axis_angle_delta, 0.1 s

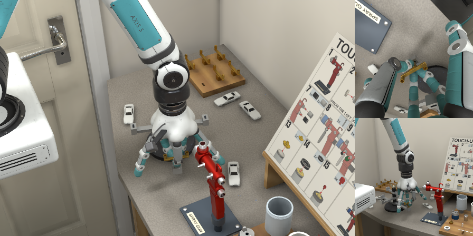R 421 -100 69, 0 -1 -100, 28 96 -1, 8, tips 0 -13 147, 90 -29 145, 7 9 146, -7 9 146, -98 -32 142. Base. Camera 68 -989 1030, 28 70 -66, 91 -41 -4

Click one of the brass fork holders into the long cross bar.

position: 0.0 0.0 -0.4; gripper: 0.0; thumb: 0.0 1.6 -1.0; index: 0.0 0.0 0.0; middle: -0.4 -1.3 -0.8; ring: 0.3 -1.2 -0.7; little: -0.2 -0.1 -0.1
base: 0.0 0.0 0.0
